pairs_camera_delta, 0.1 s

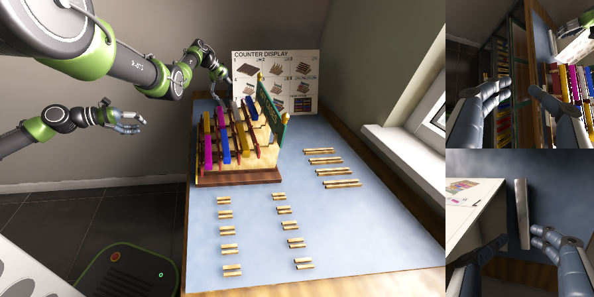R -2 -263 1007, 17 73 66, -96 27 -6, 36, tips 0 -27 145, 12 26 147, -12 26 147. L -320 -89 777, 58 15 80, 76 -45 -47, 28, tips 0 23 146, 12 -22 147, -12 -22 146. Base. Camera 523, 1 -77 -64

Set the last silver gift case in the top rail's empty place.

R: position x=+0 y=+1 z=+1 rotation rx=+0.1 ry=+0.0 rz=+0.0 thumb thumb_x=+0 thumb_y=+0 thumb_z=+0 index index_x=+0 index_y=+0 index_z=-1 middle middle_x=+0 middle_y=+0 middle_z=+0 | L: position x=+0 y=+0 z=+0 grip=-1 thumb thumb_x=+0 thumb_y=+0 thumb_z=+0 index index_x=+0 index_y=+0 index_z=+0 middle middle_x=+0 middle_y=+0 middle_z=+0 | base forward=+0 left=+0 turn_left=+0.0
